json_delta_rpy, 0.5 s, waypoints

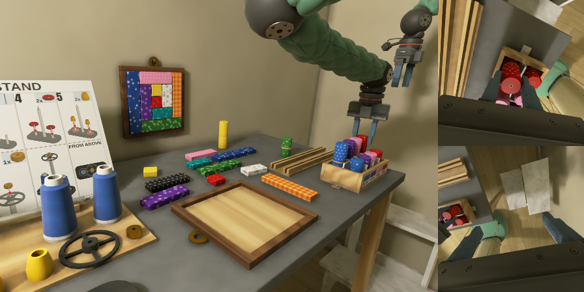R 545 -456 288, 0 0 -100, 0 -100 0, 110. L 550 -213 109, 0 0 -100, -98 -19 0, 35. Base. Camera 232 692 317, 72 -63 -29, -65 -76 5

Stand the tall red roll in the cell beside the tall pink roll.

{"right": {"position": {"x": -0.1, "y": -0.2, "z": -0.1}}, "left": {"position": {"x": -0.2, "y": 0.5, "z": -1.5}, "grip": 0.47}}
